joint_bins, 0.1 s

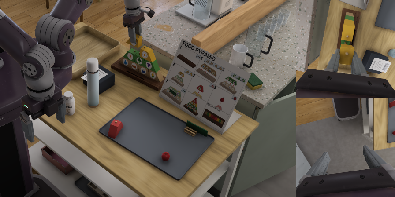R joints -22 -4 21 110 0 54 22, 341 -71 432, 0 0 -100, 0 100 0, 94. L joints 105 59 17 57 13 49 74, -32 698 194, 18 2 -98, 14 -99 1, 33. Torso joints 771. Base. Camera 1056 -531 1284, -47 59 -66, 74 67 7

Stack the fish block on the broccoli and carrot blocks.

128 128 128 128 128 128 128 255 128 131 128 126 128 127 127 72 128 128 128 128
